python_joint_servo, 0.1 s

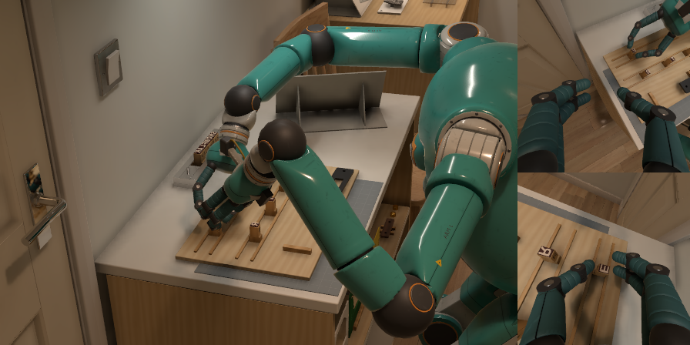R joints 115 33 -78 82 98 -42 54, 548 191 59, 10 69 -71, 94 17 29, 25, tips 0 -22 145, 12 20 146, -12 21 146. L joints 35 74 36 118 -87 96 -92, 472 369 180, 50 -36 -79, -58 -81 0, 38, tips 0 28 145, 12 -27 146, -12 -27 146. Torso joints 357. Base. Camera 119 1546 943, 21 -85 -49, -97 -22 -4
right.servo_j([2.006, 0.570, -1.364, 1.433, 1.706, -0.735, 0.944])
right.gripper.move(0.025)
right.move_thumb(0.000, -0.022, 0.145)
right.move_index(0.012, 0.020, 0.146)
right.move_middle(-0.012, 0.021, 0.146)
left.servo_j([0.618, 1.291, 0.628, 2.056, -1.520, 1.682, -1.608])
left.gripper.move(0.038)
left.move_thumb(0.000, 0.028, 0.145)
left.move_index(0.012, -0.027, 0.146)
left.move_middle(-0.012, -0.027, 0.146)
torso.move(0.357)
base.move(0.000, 0.000, 0.000)

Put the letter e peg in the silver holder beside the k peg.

right.servo_j([1.986, 0.564, -1.371, 1.430, 1.690, -0.720, 0.941])
right.move_index(0.012, 0.020, 0.147)
